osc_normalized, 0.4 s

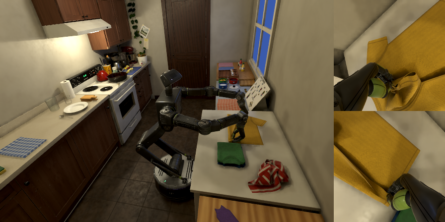R 557 -154 851, -64 3 -77, 77 -2 -64, 0, tips 13 48 120, 17 59 126, 3 56 125, -12 51 122, -28 53 109. L 633 153 849, -43 0 -90, -90 1 43, 0, tips 17 -52 119, 25 -58 126, 4 -51 123, -12 -49 122, -28 -51 109. Base. Camera 418 -1351 1795, -27 83 -49, 96 24 -11

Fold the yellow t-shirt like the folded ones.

[0.001, 0.004, -0.002, 0.000, 0.000, 0.000, 1.00, 0.000, 0.000, 0.000, 0.000, 0.000, 0.000, 0.000, 0.000, 0.000, 0.000, 0.000, 0.000, 0.000, 0.000, 0.000, -0.002, -0.001, -0.007, 0.006, 0.013, 0.000, 1.00, 0.000, 0.000, 0.000, 0.000, 0.000, 0.000, 0.000, 0.000, 0.000, 0.000, 0.000, 0.000, 0.000, 0.000, 0.000, 0.000, 0.000, 0.000]
